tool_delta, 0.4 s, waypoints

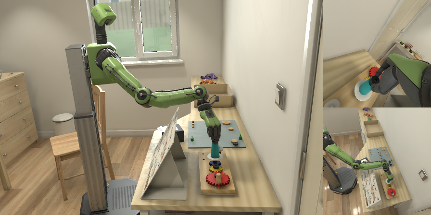R 209 565 1151, 3 100 -3, 26 -4 -97, 13, tips 15 27 125, 15 64 125, 6 45 69, -11 41 61. Base. Camera 737, -2 32 95, 100 6 0

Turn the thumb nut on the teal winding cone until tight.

R500500499500500500504t489498500i510502500m500500499r500500500 B500500500
